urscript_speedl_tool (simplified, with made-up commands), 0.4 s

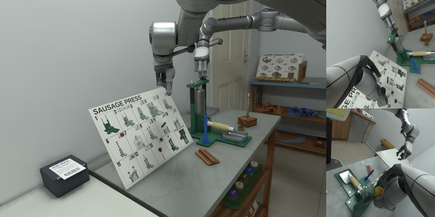R 198 173 1076, 0 100 0, -36 0 -93, 37, tips 14 24 134, 26 77 136, 6 77 135, -11 44 72. L 8 180 768, 1 100 0, 9 0 -100, 19, tips 16 -26 122, 17 -75 124, 7 -47 80, -11 -44 71. Base. Camera 1202, -2 30 96, 100 7 0

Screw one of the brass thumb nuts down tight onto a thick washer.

right: speedl(in_tool([-0.001, -0.001, 0.000, -0.01, -0.01, -0.01]), a=5)
right: rq_move(170)
right: set_thumb([0.000, 0.005, 0.000])
right: set_index([0.000, -0.005, 0.000])
right: set_middle([0.000, -0.005, 0.000])
right: set_ring([0.000, 0.000, 0.000])
left: speedl(in_tool([0.000, 0.000, 0.000, 0.00, 0.00, 0.00]), a=5)
left: rq_move(206)
left: set_thumb([0.000, 0.000, 0.000])
left: set_index([0.000, 0.000, 0.000])
left: set_middle([0.000, 0.000, 0.000])
left: set_ring([0.000, 0.000, 0.000])
set_base([0.000, 0.000, 0.000])
